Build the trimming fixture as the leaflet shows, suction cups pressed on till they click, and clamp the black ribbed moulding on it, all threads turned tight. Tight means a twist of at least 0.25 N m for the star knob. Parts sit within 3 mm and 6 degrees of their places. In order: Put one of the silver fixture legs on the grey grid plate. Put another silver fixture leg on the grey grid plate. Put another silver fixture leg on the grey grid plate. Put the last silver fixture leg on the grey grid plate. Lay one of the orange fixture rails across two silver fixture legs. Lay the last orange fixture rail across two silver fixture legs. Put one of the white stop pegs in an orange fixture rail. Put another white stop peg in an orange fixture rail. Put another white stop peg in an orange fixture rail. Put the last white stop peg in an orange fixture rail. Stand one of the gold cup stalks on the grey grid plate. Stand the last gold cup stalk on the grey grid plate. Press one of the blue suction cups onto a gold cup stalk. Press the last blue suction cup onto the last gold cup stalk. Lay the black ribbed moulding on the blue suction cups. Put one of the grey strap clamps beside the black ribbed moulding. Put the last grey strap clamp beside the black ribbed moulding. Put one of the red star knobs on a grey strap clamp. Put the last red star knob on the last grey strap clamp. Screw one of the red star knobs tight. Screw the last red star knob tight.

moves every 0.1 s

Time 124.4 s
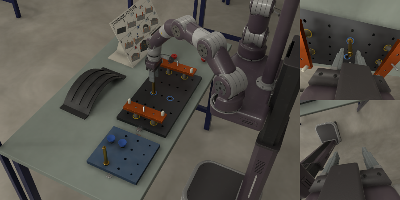C544 R640755644500600500545500589074e623645603 L501795601501600501545499589037e531691558

L491471480
L483482463
L479492451
L477497447
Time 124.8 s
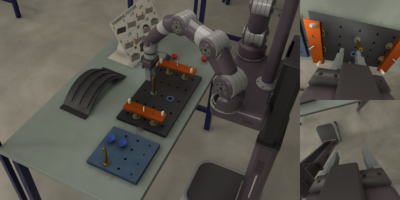C544 R640755644500600500545500589074e623645603 L495786589501600501545499589037e528682550

L476499446
L476500446
L476500446
L477500446
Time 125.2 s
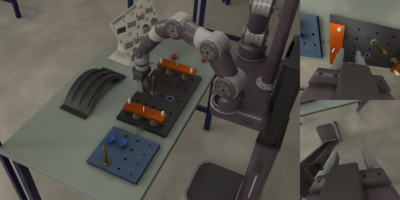C544 R640755644500600500545500589074e623645603 L485786567501600501545499589037e522678538

L476499446
L476500446
L476500446
L476500446
